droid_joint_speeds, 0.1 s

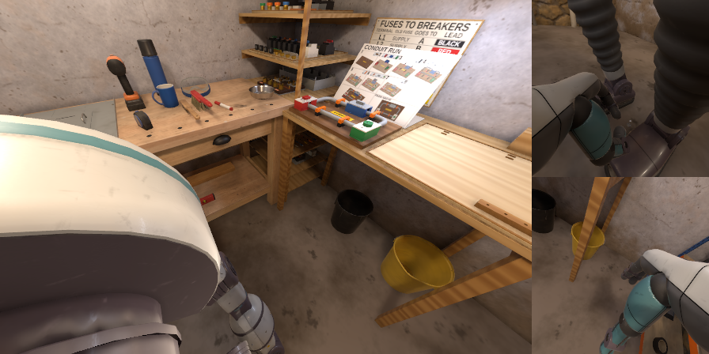R joints -14 115 24 136 45 -51 85, 561 -293 745, -13 -1 -99, 99 1 -13, 119, tips 21 -14 152, 30 130 154, 6 130 155. L joints 45 17 -85 50 -89 55 98, 75 52 100, -60 22 -77, 34 94 0, 6, tips 24 -40 134, 27 -77 136, 9 -54 92. Torso joints 293. Base. Head 60 43. Camera 215 72 1247, 36 63 -68, 87 -50 0

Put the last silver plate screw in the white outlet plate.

[0.00, 0.00, 0.00, 0.00, 0.00, 0.00, 0.00, 0.00, 0.000, 0.000, 0.000, 0.000, 0.000, 0.000, 0.000, 0.000, 0.000, -0.02, 0.00, 0.00, 0.00, 0.00, -0.02, -0.01, 0.95, 0.000, 0.000, 0.000, 0.000, 0.000, 0.000, 0.000, 0.000, 0.000, 0.000, 0.000, 0.000, 0.00, 0.00, 0.00]
